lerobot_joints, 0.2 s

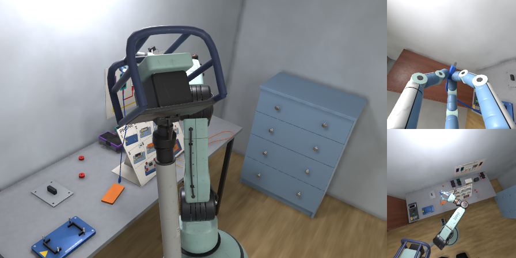R joints 53 -7 100 92 96 86, 415 -99 612, 73 67 -8, -11 0 -99, 4, tips 0 -13 146, 5 6 144, -7 6 145. Torso joints 229. Base. Camera -415 755 1072, 43 -74 -51, -83 -55 11
{"j1.pos": 53.2, "j2.pos": -7.5, "j3.pos": 99.7, "j4.pos": 92.3, "j5.pos": 95.7, "j6.pos": 86.0, "grip.pos": 3, "thumb_x.pos": 0.0, "thumb_y.pos": -12.9, "thumb_z.pos": 145.9, "index_x.pos": 5.2, "index_y.pos": 5.8, "index_z.pos": 143.8, "middle_x.pos": -7.0, "middle_y.pos": 6.3, "middle_z.pos": 144.8, "t1.pos": 228.9, "forward.pos": 0.0, "left.pos": 0.0, "turn_left.pos": 0.0}

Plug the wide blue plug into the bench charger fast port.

{"j1.pos": 53.2, "j2.pos": -7.4, "j3.pos": 99.7, "j4.pos": 92.3, "j5.pos": 95.7, "j6.pos": 86.0, "grip.pos": 0, "thumb_x.pos": 0.0, "thumb_y.pos": 0.3, "thumb_z.pos": 138.8, "index_x.pos": -5.2, "index_y.pos": -3.3, "index_z.pos": 136.5, "middle_x.pos": 6.2, "middle_y.pos": -3.8, "middle_z.pos": 135.7, "t1.pos": 228.9, "forward.pos": 0.0, "left.pos": -9.3, "turn_left.pos": 0.0}
